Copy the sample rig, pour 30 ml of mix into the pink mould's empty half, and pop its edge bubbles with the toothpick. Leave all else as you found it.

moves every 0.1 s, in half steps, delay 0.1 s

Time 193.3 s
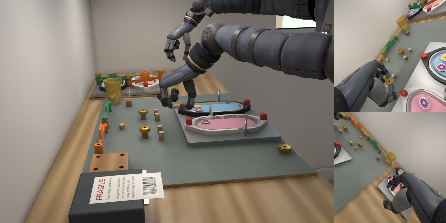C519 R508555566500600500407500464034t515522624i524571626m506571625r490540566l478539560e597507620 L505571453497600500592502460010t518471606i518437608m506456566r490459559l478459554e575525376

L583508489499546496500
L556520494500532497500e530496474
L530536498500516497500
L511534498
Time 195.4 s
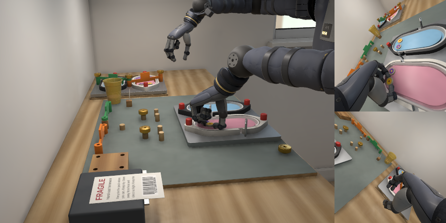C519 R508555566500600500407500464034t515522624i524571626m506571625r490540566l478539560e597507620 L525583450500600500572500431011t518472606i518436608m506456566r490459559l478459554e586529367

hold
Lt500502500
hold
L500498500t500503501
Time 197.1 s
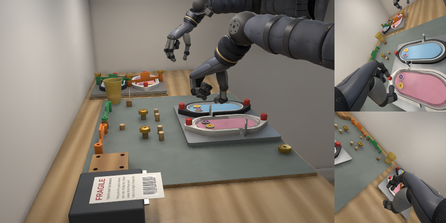C519 R508555566500600500407500464034t515522624i524571626m506571625r490540566l478539560e597507620 L525565450500600500572500431014t517473606i518433607m506457574r490460566l479461560e585521366

Lt500526517i503471516m499472544l501500500
Lt500531512i506469509m500448543
Lt500525503i506480501m501445525
Lt498513499i504491498m502466506
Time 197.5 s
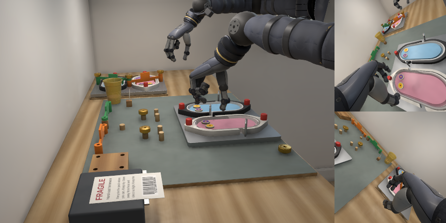C519 R508555566500600500407500464034t515522624i524571626m506571625r490540566l478539560e597507620 L525565450500600500572500431066t517498624i520403626m505431618r490460566l479461559e585521366

Lt498507498i502497499m501484500
Lt498503499
L499500498t499495501i500504501m500504500e500492497
L480502496502494499500t500483502i500517502m500513501
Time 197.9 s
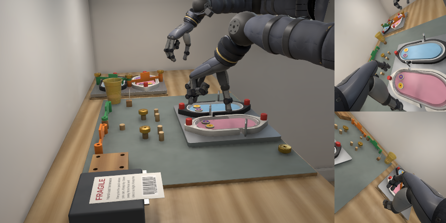C519 R508555566500600500407500464034t515522624i524571626m506571625r490540566l478539560e597507620 L525565450500600500572500431096t515512623i524394624m506395625r490460566l479461559e585521366

L459504493506486498500t500482501m500513500
L433504489509476498500t500486500i500513500m500512500
L410506485510468496500t500488500i500510500m500512500
L401506483511464498500t500484500i500511500m500512500
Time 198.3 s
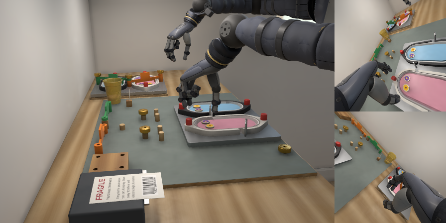C519 R508555566500600500407500464034t515522624i524571626m506571625r490540566l478539560e597507620 L517566449501600503579501438069t515493624i524411626m506409625r490460566l479461559e583522368

L399506484511464498500t500485500i500512500m500512500
L398504483513464497500t500489500i500512500m500512500e463504540
L398504483513464497500t500491500i500513500m500512500e461500544
L399504481511464498500t500496500i500505500e462504548
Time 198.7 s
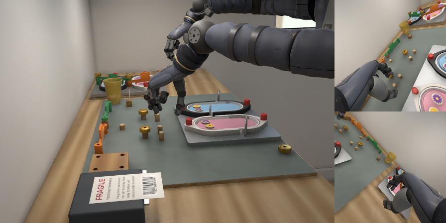C519 R508555566500600500407500464034t515522624i524571626m506571625r490540566l478539560e597507620 L495567446503599513592503461037t515477624i524425626m506424625r490460566l479461559e575524376

L399506484511464498500t500497499i500503499m500502499r500500499l500500499e461504555
L399506484511464498500t500501500i500503500m500502500r499500500l500500501e457500564
L398504483511464498500t500499500i500502500l500500501e455496573
L405504485510466496500t500496499i499503499m500503499r500500498l500500499e456490583
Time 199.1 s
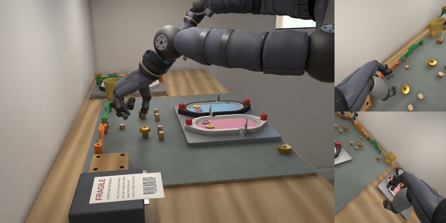C519 R508555566500600500407500464034t515522624i524571626m506571625r490540566l478539560e597507620 L473569443501598522599502487025t515472624i524433625m506432625r490460566l479461559e566524388

L416504485509468498500t500499500i500502500m500502500r501500500l500501500
L441502490506478500500t500499500m500501500l501500500
L469502495503488500500t500497500i500502500m500502500r500499498l500500499
L487500498501494502500t500501500i500501500m500501500r499500500l500499500
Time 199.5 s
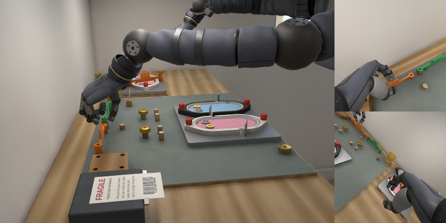C519 R508555566500600500407500464034t515522624i524571626m506571625r490540566l478539560e597507620 L456570440498596529600499509021t515471624i524435625m506434625r491460566l479461559e558522405

L496498498t500496499i500502499m500502499r499500499l500500499
Lt500501500i500499500m500500501r500500502l500500501
Lt500501501
hold
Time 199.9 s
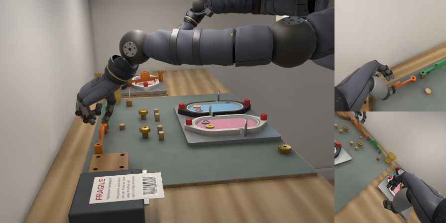C519 R508555566500600500407500464034t515522624i524571626m506571625r490540566l478539560e597507620 L454570440497595530599500511018t515469624i524437625m506436625r490460565l479461559e557522407

hold
hold
L500516500
L500530500
L498536501
